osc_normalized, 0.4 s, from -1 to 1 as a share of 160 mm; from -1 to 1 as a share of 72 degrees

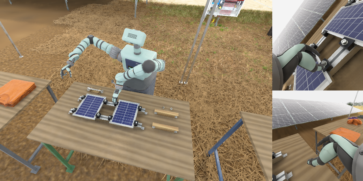R 517 -472 190, 49 50 -71, 71 -70 -1, 35, tips 13 7 105, 13 71 105, 5 36 62. L 476 14 91, 6 1 -100, -98 -19 -6, 23, tips 13 -22 105, 18 -65 105, 4 -49 91. Base. Camera 1089 499 966, -65 -31 -70, -46 89 3

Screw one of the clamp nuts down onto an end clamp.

[0.000, 0.000, 0.000, 0.000, 0.000, 0.000, 0.14, 0.000, 0.000, 0.000, 0.000, 0.000, 0.000, 0.000, 0.000, 0.000, 0.002, 0.000, -0.008, 0.001, 0.001, 0.151, 0.39, 0.000, 0.000, 0.000, 0.000, 0.000, 0.000, -0.006, -0.016, 0.033, 0.000, 0.000, 0.000]
